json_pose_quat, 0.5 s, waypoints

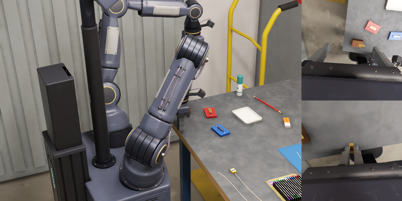R 324 74 12, 0 0 -100, -20 -98 0, 10. L 461 227 211, 0 0 -100, 0 -100 0, 110. Camera -431 -1460 1108, 33 80 -49, 91 -40 -4
{"right": {"position": [0.324, 0.074, 0.012], "rotation": [0.000, -0.995, 0.103, -0.001], "gripper": 0.010}, "left": {"position": [0.461, 0.227, 0.211], "rotation": [0.000, -1.000, 0.000, 0.001], "gripper": 0.110}}

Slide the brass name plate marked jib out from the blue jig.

{"right": {"position": [0.315, 0.075, 0.011], "rotation": [0.000, -0.999, 0.044, 0.003], "gripper": 0.000}, "left": {"position": [0.462, 0.227, 0.211], "rotation": [0.001, -1.000, 0.000, 0.000]}}
